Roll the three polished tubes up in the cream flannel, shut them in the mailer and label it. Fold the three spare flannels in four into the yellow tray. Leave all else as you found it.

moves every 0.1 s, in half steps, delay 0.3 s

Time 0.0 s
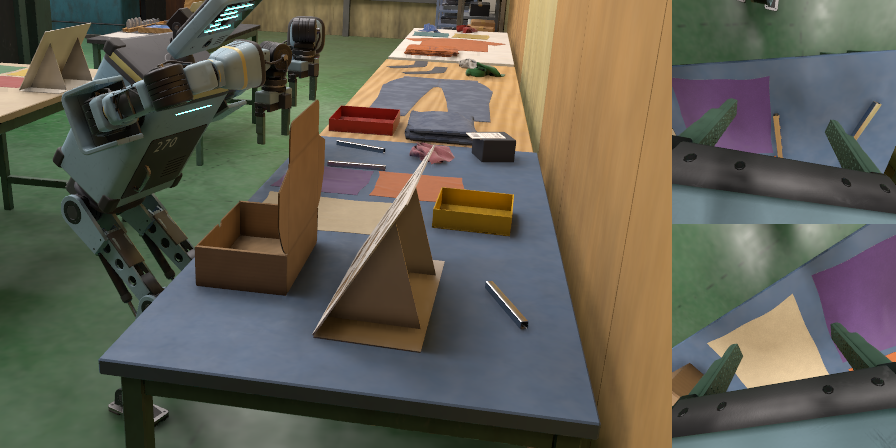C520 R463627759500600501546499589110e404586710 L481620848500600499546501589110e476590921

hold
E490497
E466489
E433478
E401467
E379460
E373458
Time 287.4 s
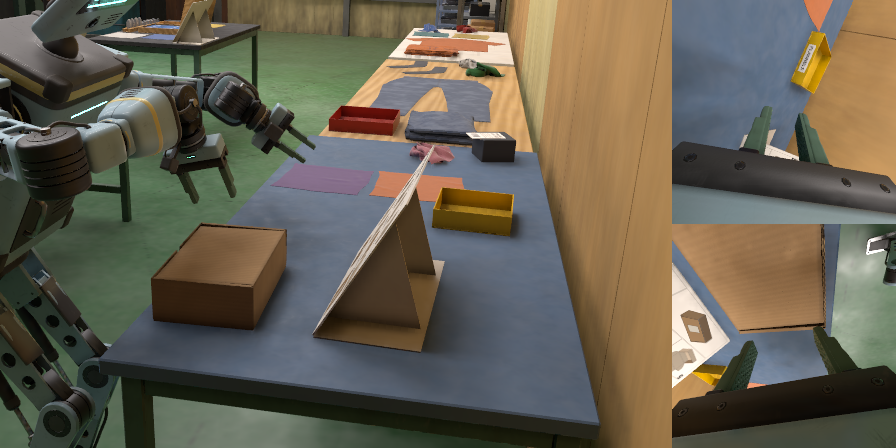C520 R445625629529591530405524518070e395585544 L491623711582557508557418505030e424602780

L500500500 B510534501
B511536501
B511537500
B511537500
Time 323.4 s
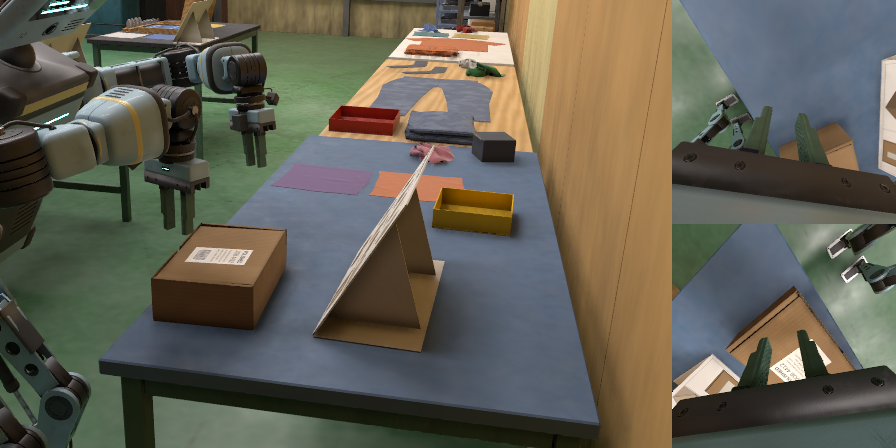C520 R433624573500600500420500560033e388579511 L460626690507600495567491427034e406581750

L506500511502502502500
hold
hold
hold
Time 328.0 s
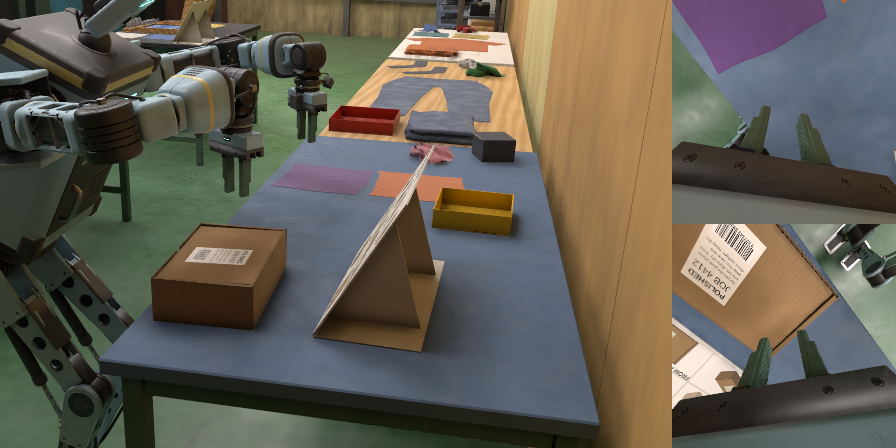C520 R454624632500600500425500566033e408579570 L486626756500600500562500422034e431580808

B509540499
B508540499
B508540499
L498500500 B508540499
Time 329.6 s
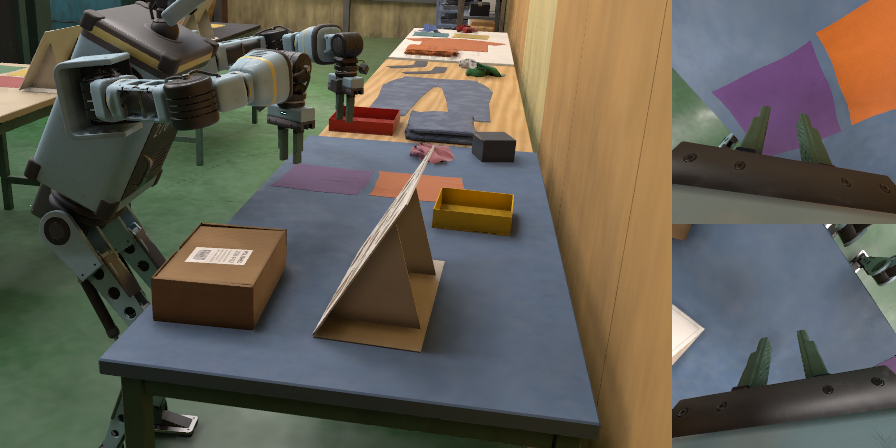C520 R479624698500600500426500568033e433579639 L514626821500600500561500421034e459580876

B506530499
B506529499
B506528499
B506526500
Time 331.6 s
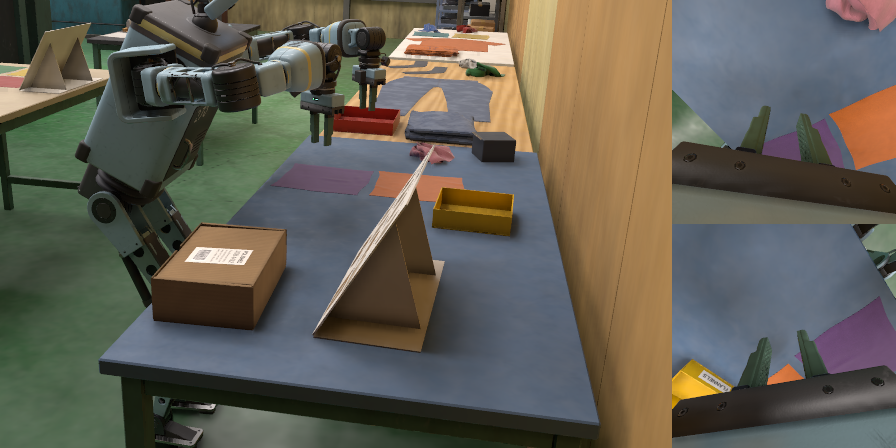C520 R495624739500600500427500568033e448579678 L531626862500600500560500420034e476580915

R478506524500512500500 L509504472500510500500
R459512549500524500500 L517510448500522500500
R455514557500528500500 L519512438500524500500
R457514559500528500500 L517514438500524500500
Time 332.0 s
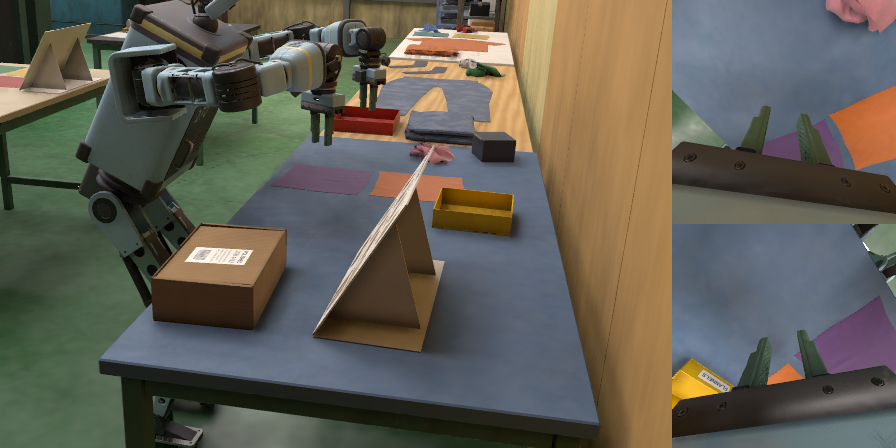C520 R495624739500600500428500569033e448579678 L531626861500600500559500420034e478580914

R459516559500528500500 L513514440500526500500
R461518557502530500500 L511516442500524500500
R465520557502530500500e525496531 L509518444500524500500e521500458
R469520557500528500500 L505518444500524500500
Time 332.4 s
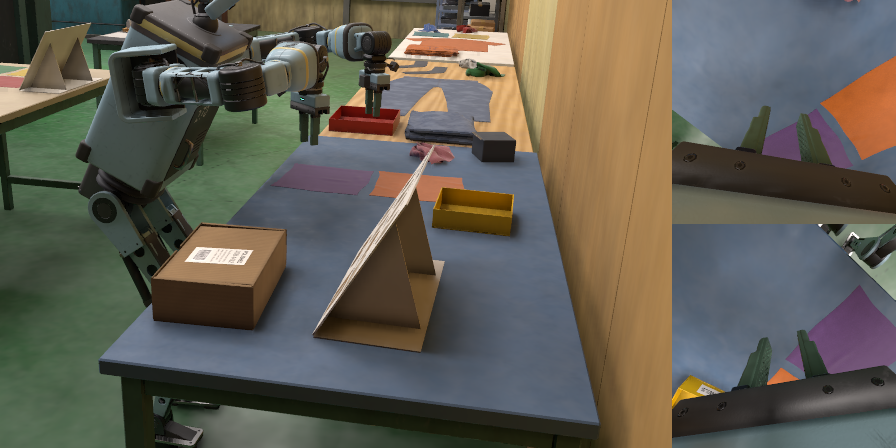C520 R486627751500600500442501581033e452579682 L535629849500600500545500411034e483581906

R473520555500528500500 L503518444500524498500
R477522556502528500500 L499520444500524500500
R483522556502528500500 L497520446498524500500
R487524556500528502500 L493522446498524500500
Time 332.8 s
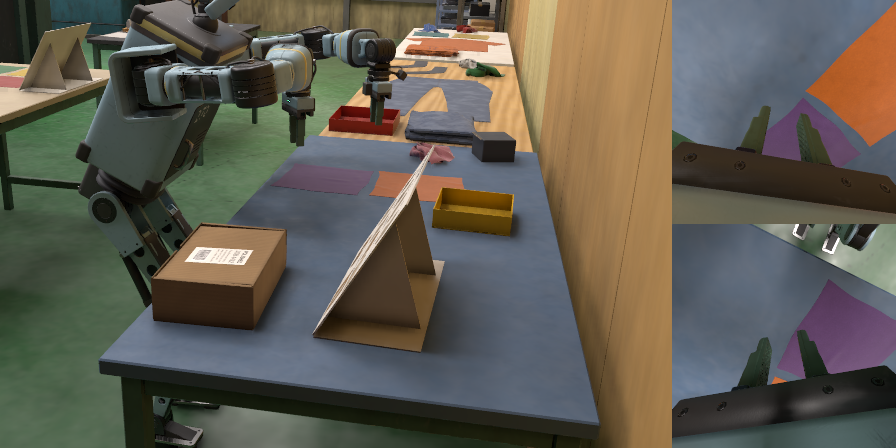C520 R477631765501600499464501593033e459579691 L537633835500600500525500403034e490582894

R493524556500526500500 L489522448500522500500
R495526554500522500500 L487524448500518500500e511502462
R495528554502520500500 L487526450500516498500e511504462
R497530556502520500500 L485526450500516498500
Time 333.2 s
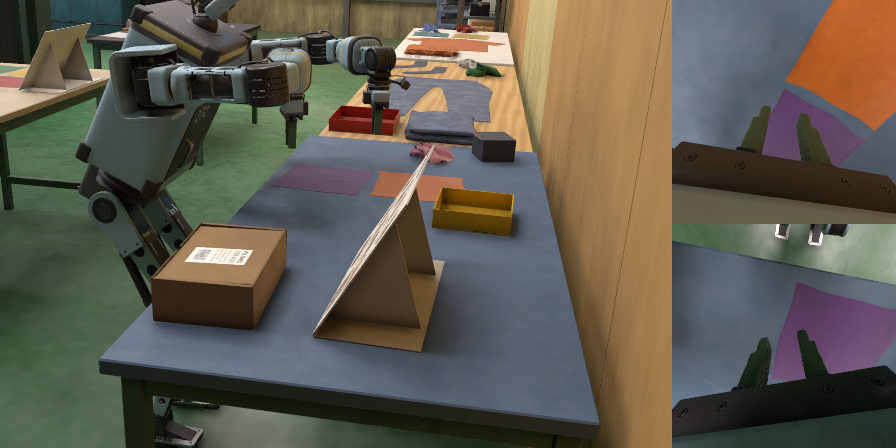C520 R474637778500600500485500599033e466581702 L536638823500600500507500400034e493585885

R497532556500522500500e519510554 L481530450500516500500
R501532556500522498500 L479530452498516500500
R503534558500520498500 L475534451498516500500
R503536558500520500500 L473536451500516500500
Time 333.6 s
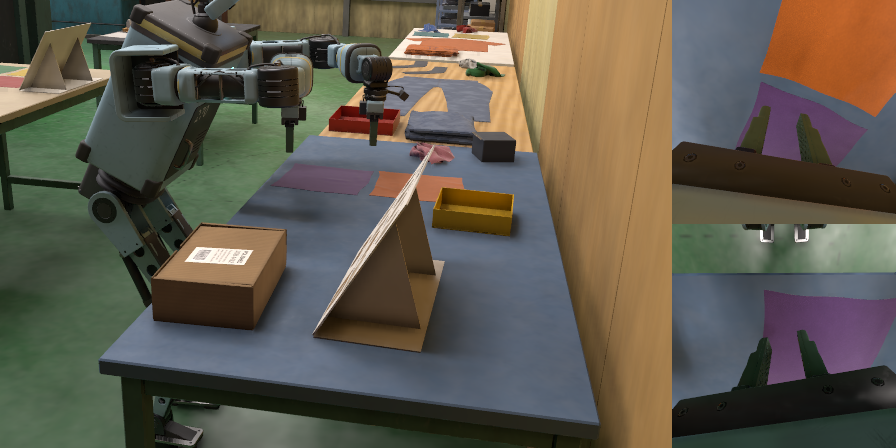C520 R473643790499600500501500600033e470584714 L533644812500600500494500400034e495587877

R505536556502520500500 L471536451500516500500
R507534552502520500500 L471534457500516500500
R505520532 L483520474500510500500
R502506510 L494506492
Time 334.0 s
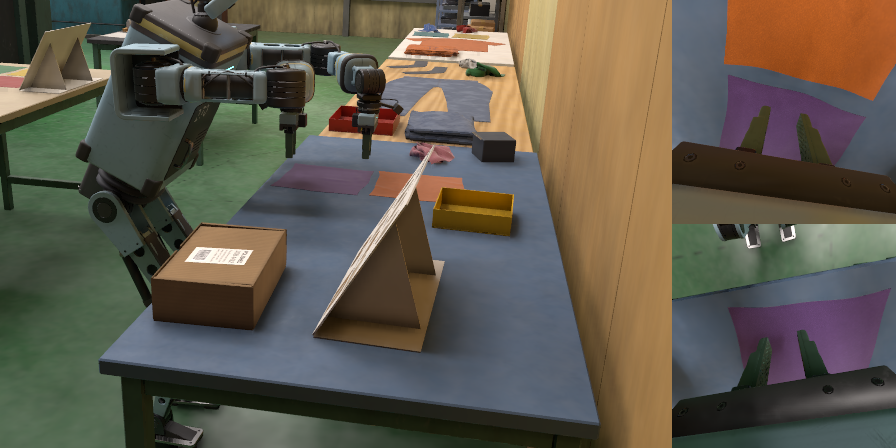C520 R473650801500600499515501599033e473587724 L528650802500600500483500401034e496590871

R500500500500500498500
hold
R500500500500500500500
L500500500
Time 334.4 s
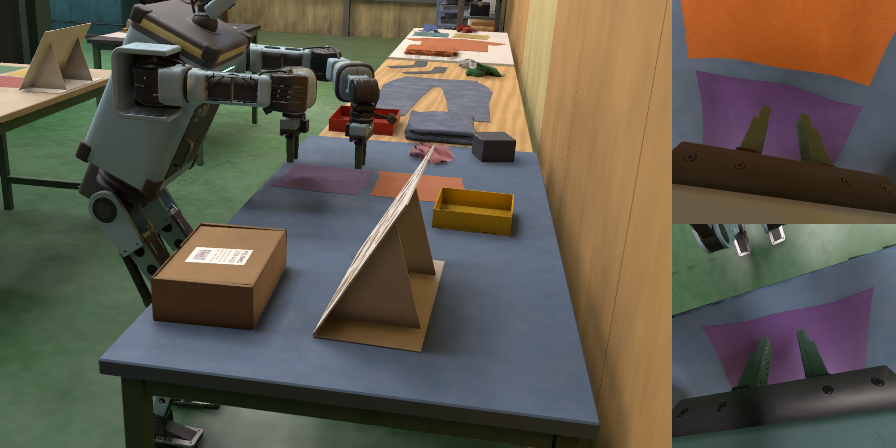C520 R474655809500600500524500597033e474591731 L524655796500600500476500403034e496593867

hold
hold
L498500500
hold
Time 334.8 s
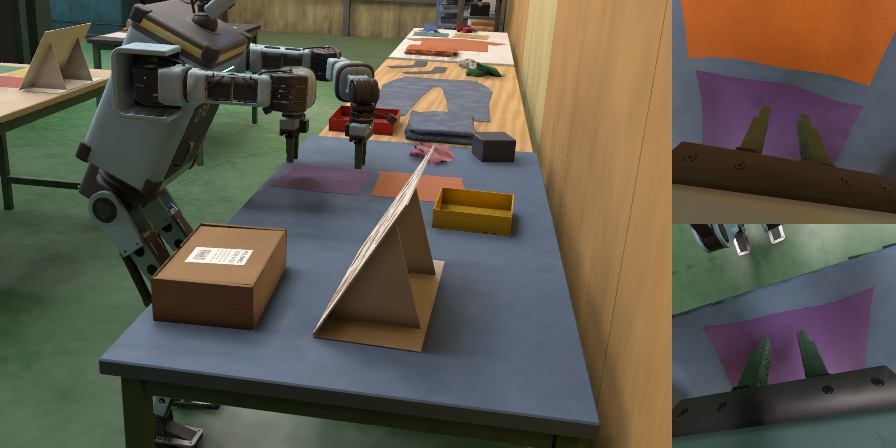C520 R474655809500600500524500597033e474591732 L524655796500600500476500403034e496593867

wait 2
R500520502 L506520500
R500540504e502516506 L508540502
R498544504 L508544502e500516496
R500534502 L506534502
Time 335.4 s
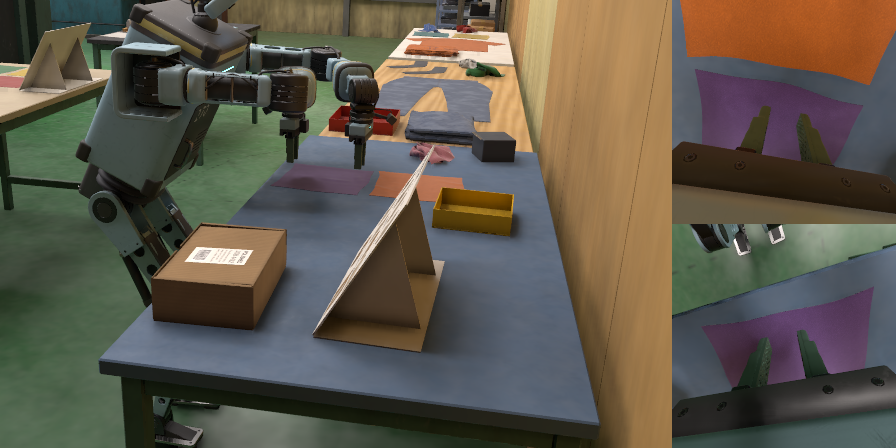C520 R474655809500600500524500597033e474592732 L524655796500600500476500403034e496594867

R500524502 L504520498
R498520500 L498522500
R500512500 L500512500
R500508500 L500510500
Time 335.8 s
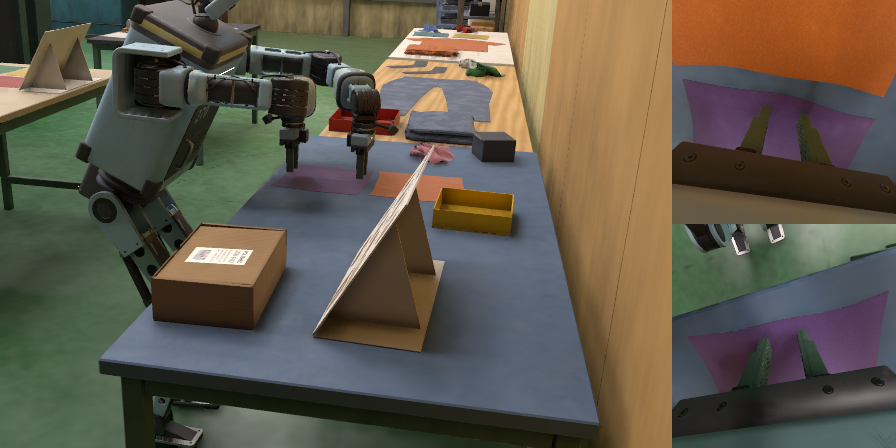C520 R474663809500600500524500597033e474594733 L526663796500600500476500403034e496596866

R500506500
hold
hold
L500504500
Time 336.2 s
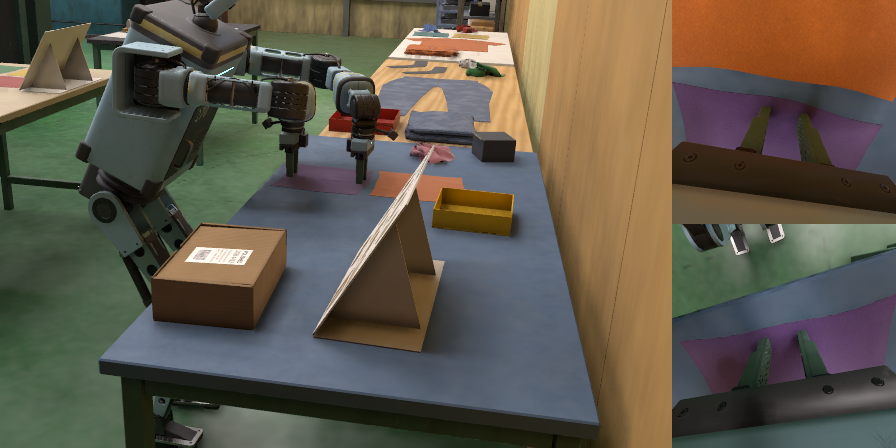C520 R474666809500600500524500597033e473596733 L526666796500600500476500403034e496598866

L500506500
hold
hold
R500506500500500500495 L500506500500500500494
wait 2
L500506500500500502500
R500506498500500500495 L500506500500500502495
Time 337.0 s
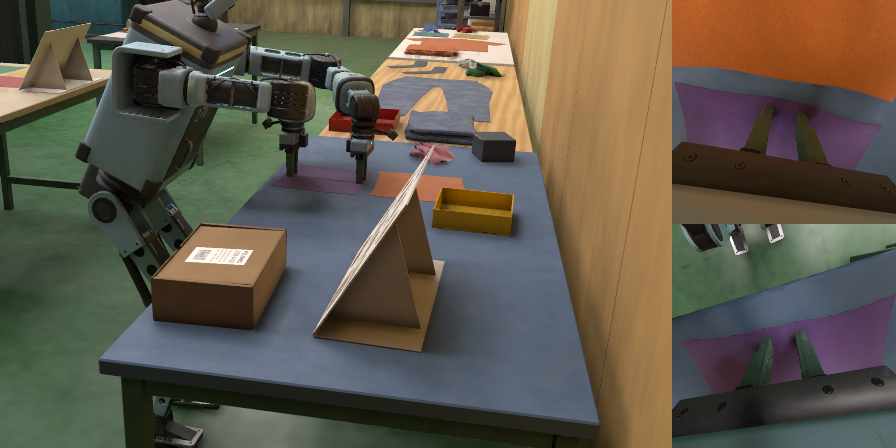C520 R474666809500600500524500597028e473596733 L526666796501600500476500403028e496598866

hold
hold
hold
R500506500498500502495 L500506502500500500495
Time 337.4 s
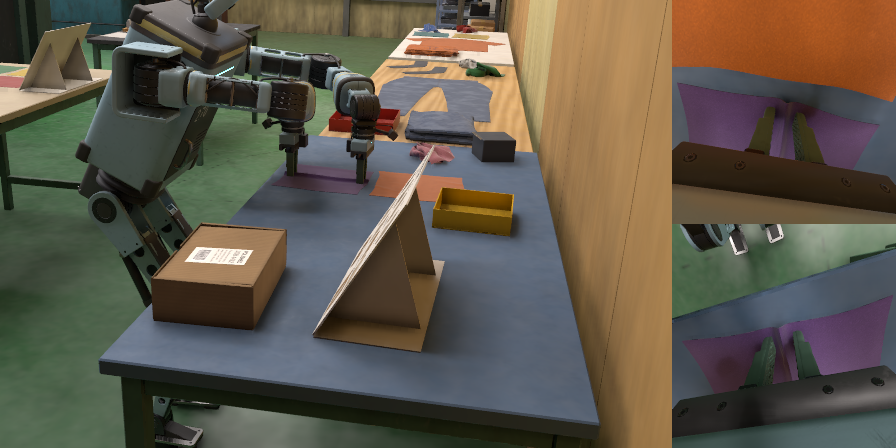C520 R474666809500600501524499597023e473596733 L526666796500600500476500403023e496598866

hold
R500506500500500500500
hold
R500506498500500500495 L500506500500500502495
hold
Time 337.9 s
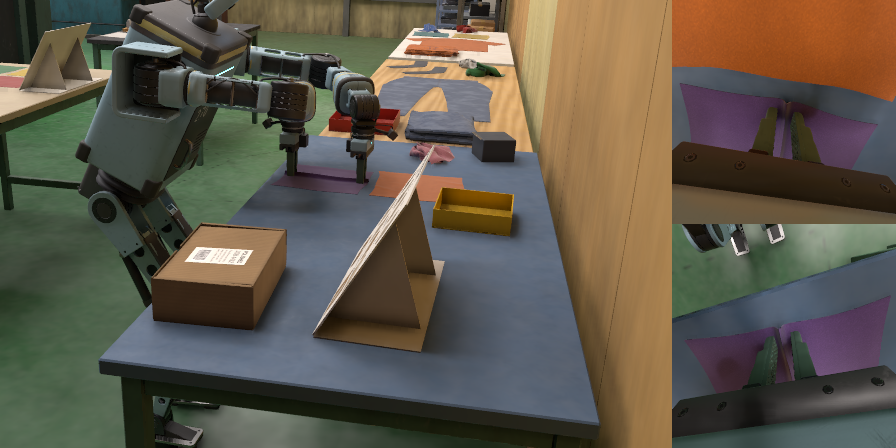C520 R474666809500600500524500597018e473596733 L526666796501600500476500403019e496598866

hold
hold
R500506500500500500496 L500506500500500500496
hold
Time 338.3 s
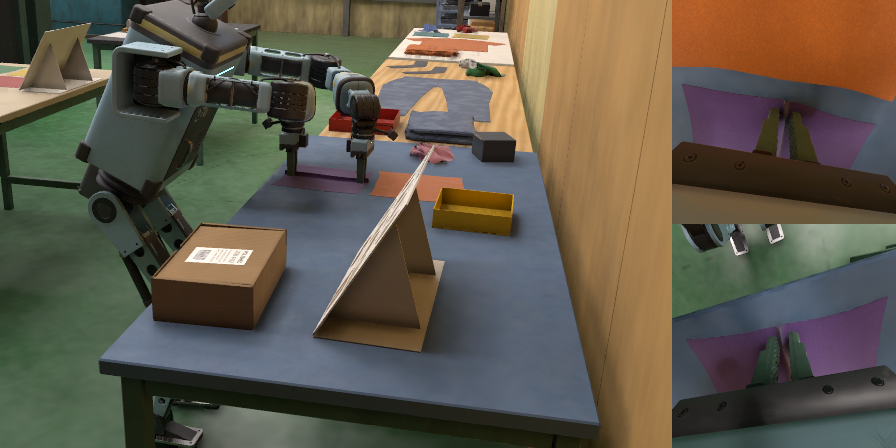C520 R474666809500600500524500597013e473596733 L526666796500600500476500403014e496598866

hold
hold
R500506498498500500495 L500506502500500502495
R500506498498500500495 L500506502500500502495
R500506500
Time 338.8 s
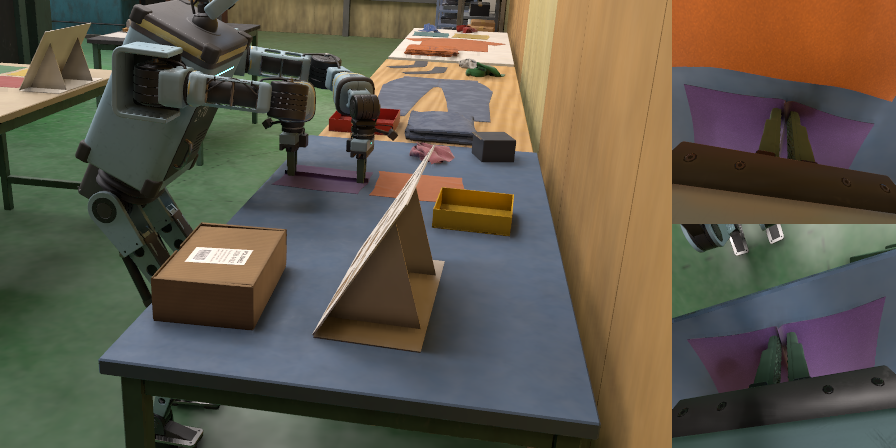C520 R474666809500600500524500597009e473596733 L526666796500600500476500403010e496598866

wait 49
R500492500 L500492500
R500480500 L500478502
R500470500 L502468500
R500470500 L500470500
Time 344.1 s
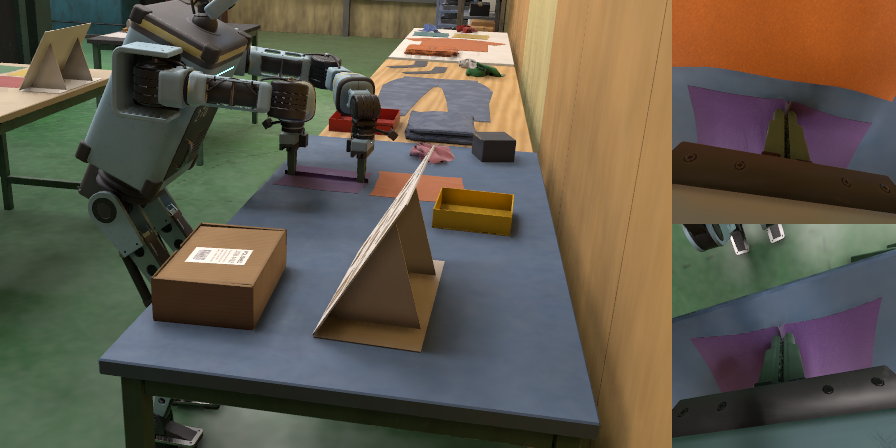C520 R474665809500600500524500597002e474596733 L525666796500600500476500403003e496598866

R500482500 L498482500
R500494500
hold
hold
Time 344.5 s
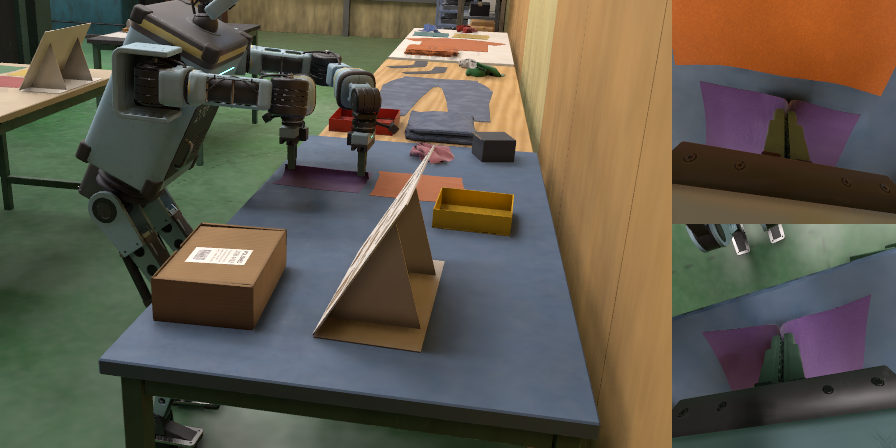C520 R474659809500600500524500597002e474593733 L526660796500600500476500403003e496595866

R500480498 L500478500
R500458498 L500458500
R498452500 L500452498
R498456498 L500456498e502470496
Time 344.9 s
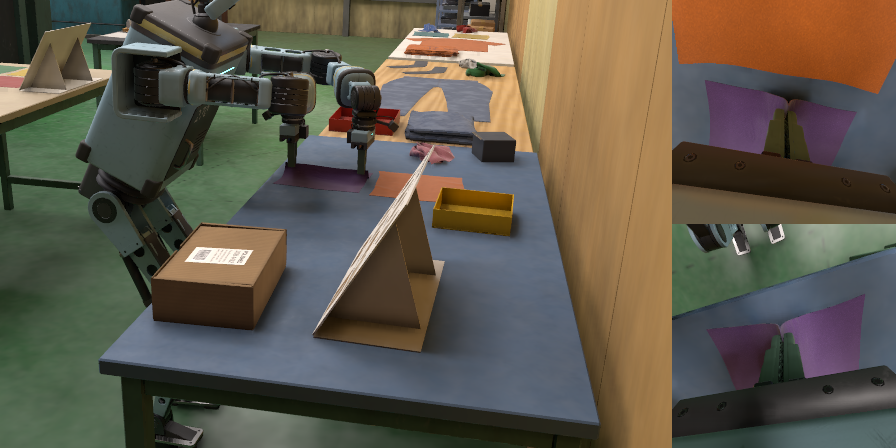C520 R474658809500600500524500597002e474592732 L526658796500600500476500403003e496594867

R500458498e500472494 L500458498
R500460496e498470494 L498460496
R498462490 L498462490
R496462480 L498462482
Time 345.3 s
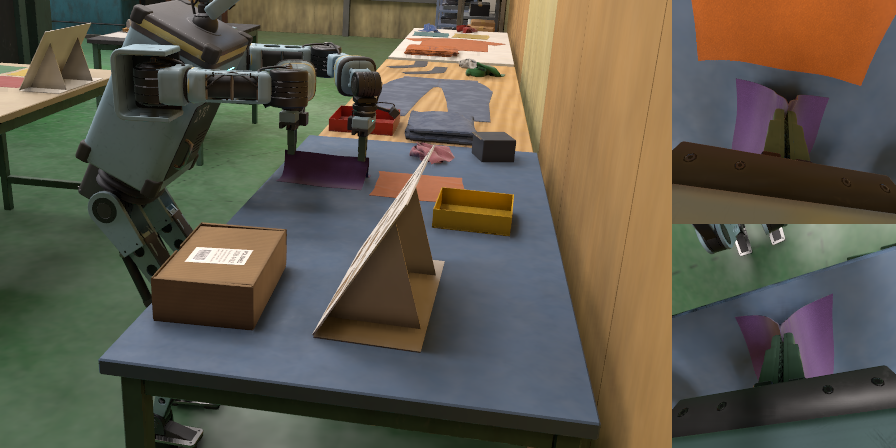C520 R474647809500600500524500597002e474586732 L526648796500600500476500403003e496588867

R493466468500498500500 L495468472502498500500
R491468460 L493466464
R491474456500498502500 L493474460500498500500
R491482454500498502500 L493482458500498500500
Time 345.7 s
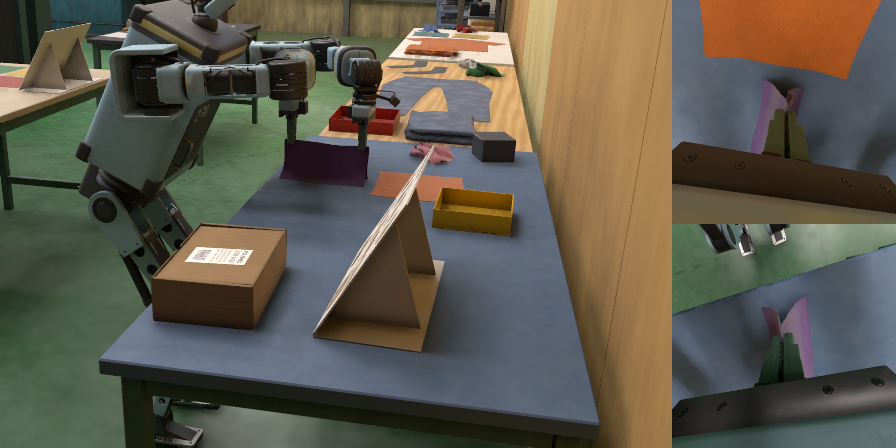C520 R473639804500600500523500597002e473581727 L525640792500600500477500403003e496584863

R491490456 L493490458500498500500
R491496456500498500500 L493496458
R491498456 L493498458500498498500
R489498454 L491498458
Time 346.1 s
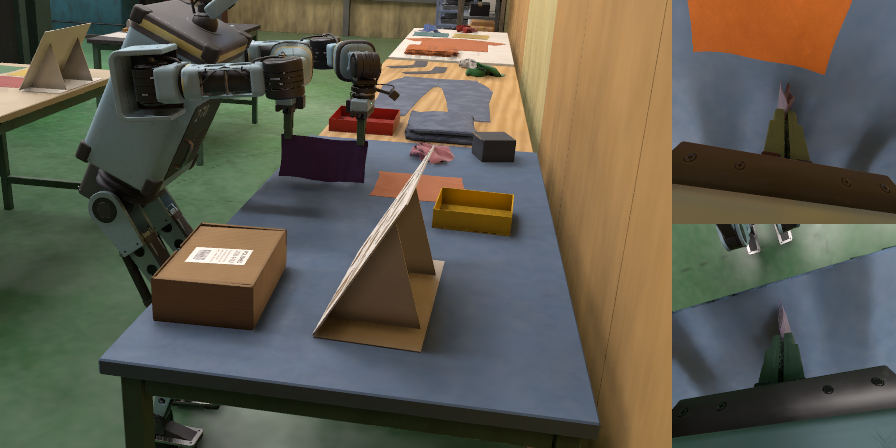C520 R471634794500600500522500597002e471580717 L523635783499600500478500402003e496582854

R489498452 L491498456500498500500
R489498452500498500500 L491500454
R489500450e477496452 L491500450e487494452
R489500448498498502500 L491498450498498498500
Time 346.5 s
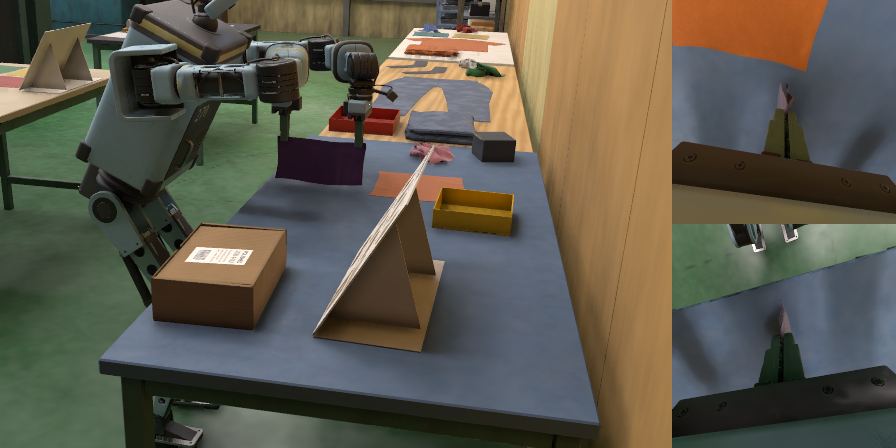C520 R469634784500600500521500598002e467580706 L521635773500600500479500402003e494583845

R489498446498498502500 L491498448
R489498444 L489498446500498500500
R487500442500498500500 L489502444
R489500446 L491500446
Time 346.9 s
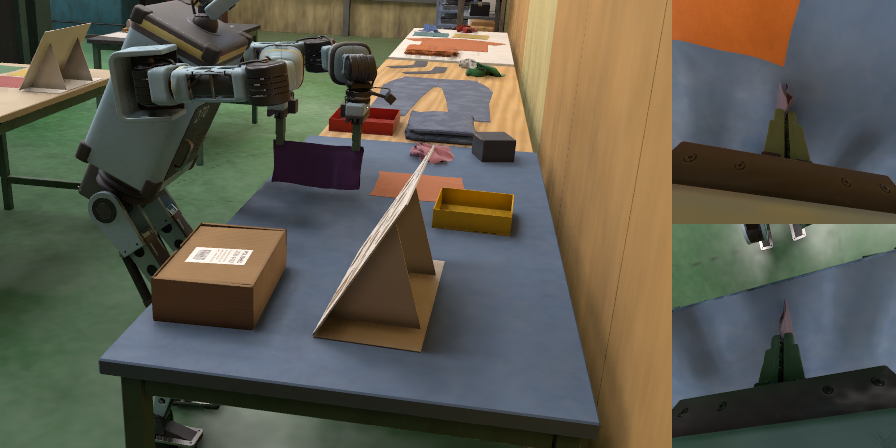C520 R467634772500600500520500598002e462580695 L519634762500600500480500402003e491582834

R493500466 L495500468
hold
L502500502
hold
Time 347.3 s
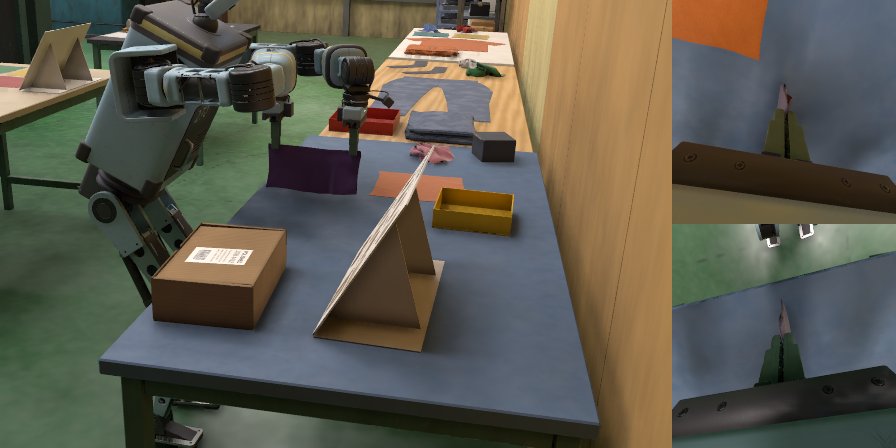C520 R464634761500600500519500598002e455581685 L517634751500600500481500402003e486583822

hold
hold
hold
hold
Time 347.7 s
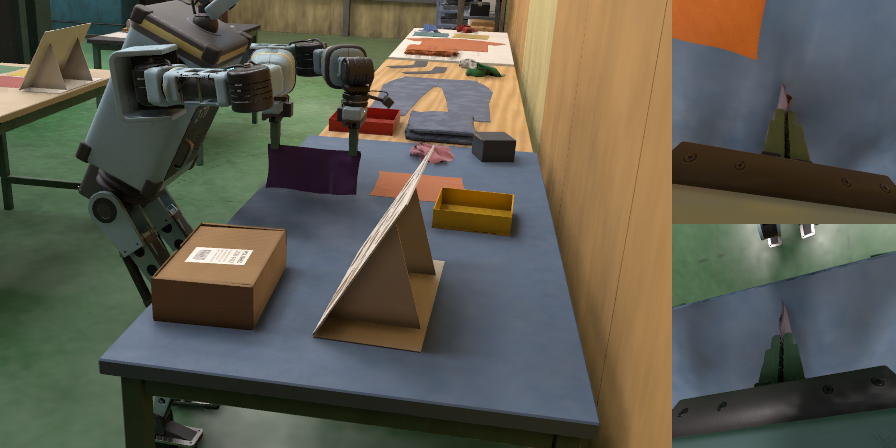C520 R465634762500600500519500598002e455581685 L517634752500600500481500402003e486583822

hold
hold
hold
hold
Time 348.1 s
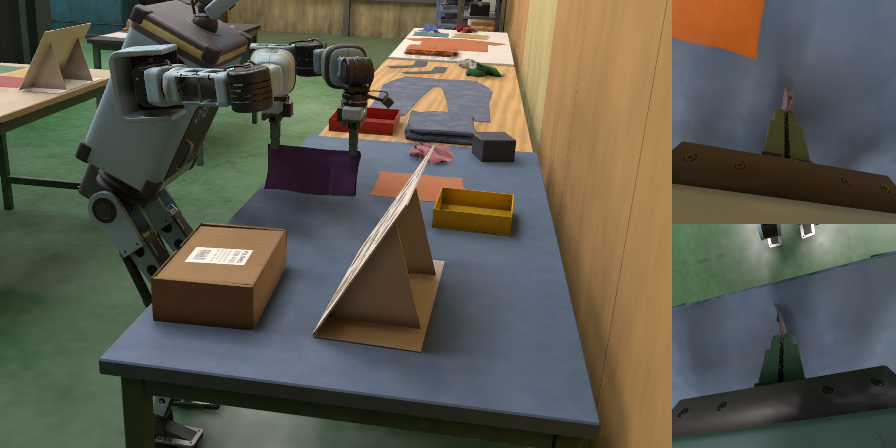C520 R465634762500600500519500598002e455581685 L517634752500600500481500402003e486583822

hold
hold
hold
hold
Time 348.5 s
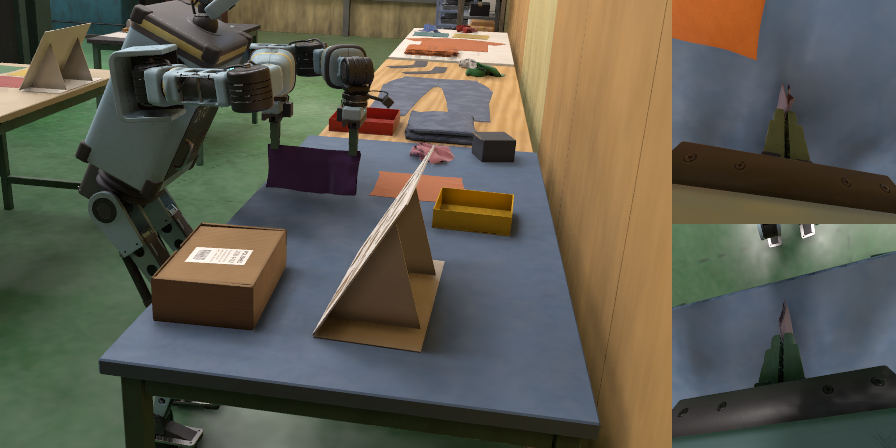C520 R465634762500600500519500598002e455581685 L517634752500600500481500402003e486583822

hold
R502508506498500502500 L502508506496500500500
R502518512494500502500 L504518512494500500500
R504522518492500502500 L504522518492498502500
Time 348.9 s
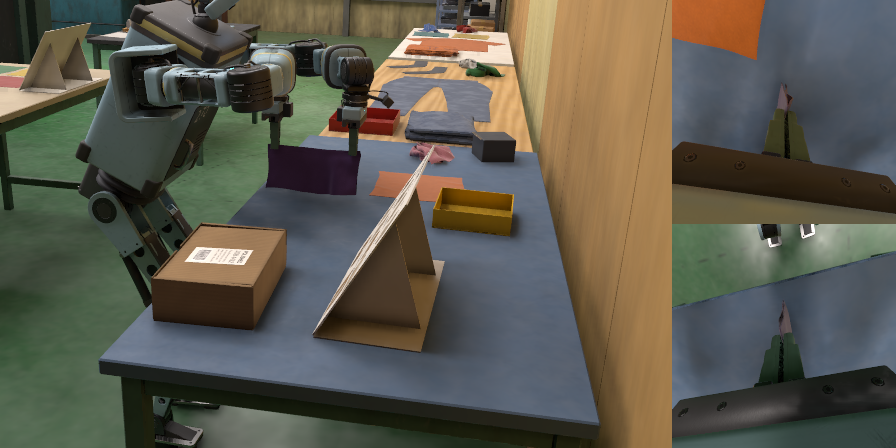C520 R465634762500600500519500598002e455581685 L517634752500600500481500402003e486583822

R504520518492500502500 L504520520492498502500
R504520520492500502500 L504520520492500502500e517508538
R504522522490500502500 L504520520490500502500
R506522524490500502500 L506522524488500502500
